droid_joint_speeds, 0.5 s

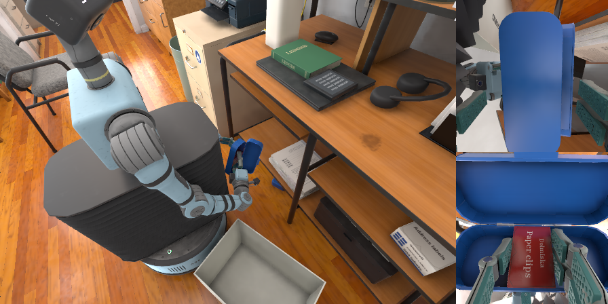R joints 6 2 47 103 -68 158, 374 -23 412, 43 90 -9, -27 3 -96, 49. L joints -2 2 72 83 -66 -90, 354 22 420, 35 -89 -28, 88 42 -23, 110. Torso joints 16. Camera 89 -617 1247, 24 60 -76, 87 -47 -10

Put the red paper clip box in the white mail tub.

[-0.08, -0.06, 0.13, -0.06, 0.05, 0.05, 0.67, 0.00, 0.00, 0.00, 0.00, 0.00, 0.00, 0.08, 0.000]
